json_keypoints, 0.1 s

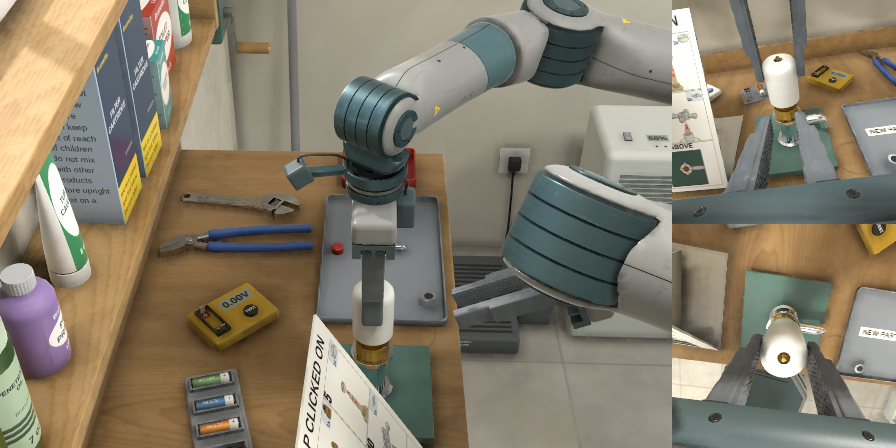R 677 61 1019, 0 -1 -100, 15 -99 1, 50. L 566 45 1010, 90 14 -42, 16 -99 0, 26. Base. Camera 554 853 1775, 16 -76 -62, -98 -20 -1
{"right": {"points": [676.7, 61.5, 1138.8, 671.2, 95.7, 1018.6, 682.0, 26.0, 1019.0]}, "left": {"points": [458.2, 27.9, 1060.7, 569.3, 21.9, 1010.2, 562.1, 67.5, 1010.0]}, "base": [0.0, 0.0, 0.000]}

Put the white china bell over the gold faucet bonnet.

{"right": {"points": [677.1, 61.4, 1131.8, 672.0, 92.4, 1011.6, 681.9, 29.4, 1011.9]}, "left": {"points": [458.3, 27.9, 1060.7, 569.4, 22.0, 1010.1, 562.1, 67.7, 1010.0]}, "base": [0.0, 0.2, 0.000]}
